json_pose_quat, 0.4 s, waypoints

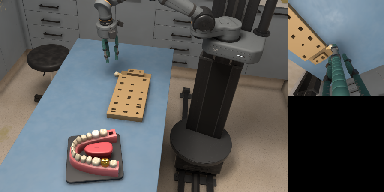R 342 -524 966, -3 9 -100, 36 -93 -9, 45. Base. Camera 1566 132 1869, -72 -27 -64, -39 92 5
{"arm": {"position": [0.342, -0.524, 0.966], "rotation": [0.046, -0.982, -0.186, 0.008], "gripper": 0.045}, "base": [0.000, 0.000, 0.000]}

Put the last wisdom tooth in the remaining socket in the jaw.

{"arm": {"position": [0.339, -0.520, 0.919], "rotation": [0.066, -0.890, -0.451, -0.006]}}
